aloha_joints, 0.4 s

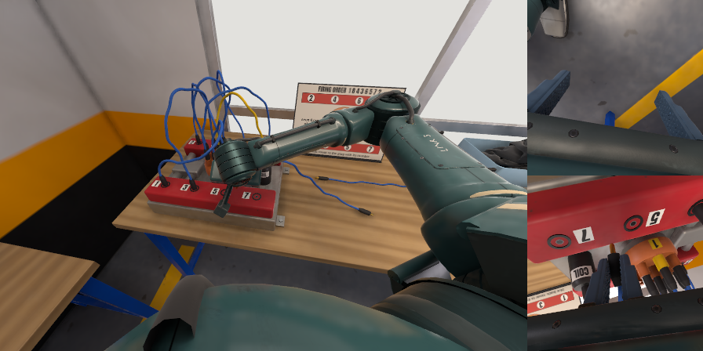R joints 92 29 -98 120 51 -90 116, 471 -80 965, 60 -8 -79, 33 93 17, 14. L joints 3 45 -96 60 -1 -14 94, 54 376 425, -1 -2 -100, 1 100 -2, 110. Torso joints 386. Base. Head -20 43. Camera 107 -28 1319, 69 -25 -68, -34 -94 0
[0.059, 0.786, -1.668, 1.041, -0.012, -0.236, 1.642, 1.00, 1.597, 0.506, -1.706, 2.095, 0.883, -1.565, 2.032, 0.13, 0.386, 0.000, 0.000, 0.000, -0.350, 0.750]

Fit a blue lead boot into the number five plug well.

[0.058, 0.785, -1.666, 1.039, -0.014, -0.236, 1.642, 1.00, 1.612, 0.308, -1.811, 1.992, 0.775, -1.607, 1.940, 0.00, 0.386, 0.000, 0.000, 0.000, -0.349, 0.750]
